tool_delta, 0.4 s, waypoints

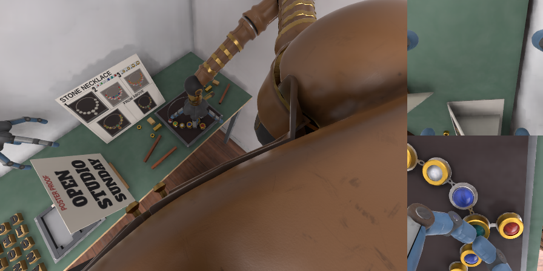R -37 767 432, 0 100 0, -11 0 -99, 2, tips 0 -12 159, 140 0 163, 0 9 157, -139 0 163. L -759 643 238, 15 98 14, -99 13 10, 190, tips 0 105 179, 105 0 179, 0 -105 179, -105 0 179. Base. Camera 811, 0 92 40, 100 0 0

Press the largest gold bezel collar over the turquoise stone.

R500500507500500500511t500496504i505500496m500507506r494500494 L500500500500500500499t500500500i500500501m500500501r500500501 B500500500
